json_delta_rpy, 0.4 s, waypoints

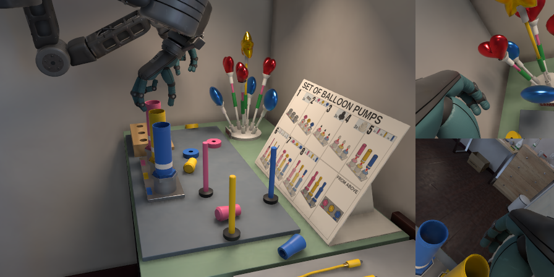R 328 27 998, 2 2 -100, -99 -15 -2, 61, tips 15 9 124, 24 85 125, 6 85 125, -10 40 66. L 477 351 1015, 0 -1 -100, -81 -58 1, 56, tips 15 -11 125, 23 -82 126, 6 -83 125, -10 -40 66. Base. Camera 209 -912 1285, 25 89 -38, 96 -27 -1

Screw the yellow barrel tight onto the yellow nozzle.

{"right": {"position": {"x": -0.4, "y": 0.4, "z": -3.9}, "rotation": {"roll": -0.1, "pitch": 0.2, "yaw": 0.2}, "grip": 0.62, "thumb": {"thumb_x": 0.0, "thumb_y": 1.8, "thumb_z": 0.0}, "index": {"index_x": 0.0, "index_y": -0.9, "index_z": 0.0}, "middle": {"middle_x": 0.0, "middle_y": -0.9, "middle_z": 0.0}, "ring": {"ring_x": 0.0, "ring_y": 0.0, "ring_z": 0.1}}, "left": {"position": {"x": -0.1, "y": -0.3, "z": -0.1}, "thumb": {"thumb_x": -0.1, "thumb_y": -0.1, "thumb_z": 0.0}, "index": {"index_x": 0.0, "index_y": 0.2, "index_z": 0.0}, "middle": {"middle_x": 0.0, "middle_y": -0.4, "middle_z": 0.0}, "ring": {"ring_x": 0.0, "ring_y": 0.0, "ring_z": -0.5}}}
